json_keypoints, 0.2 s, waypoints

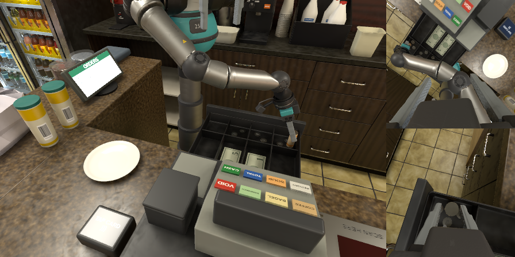R 415 228 73, 26 33 -91, 81 -59 2, 37. L 334 -64 482, 0 0 -100, 0 -100 0, 80. Camera 831 -371 628, -70 32 -64, 43 90 -1
{"right": {"points": [383.6, 188.6, 182.1, 392.2, 244.6, 72.5, 438.1, 211.2, 73.8]}, "left": {"points": [333.5, -64.1, 602.3, 333.6, -114.3, 482.4, 333.4, -14.3, 482.3]}}

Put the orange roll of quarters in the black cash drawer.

{"right": {"points": [383.7, 187.7, 182.2, 389.5, 246.5, 73.0, 440.5, 208.6, 73.8]}, "left": {"points": [333.3, -64.3, 602.5, 333.5, -114.4, 482.6, 333.3, -14.4, 482.5]}}
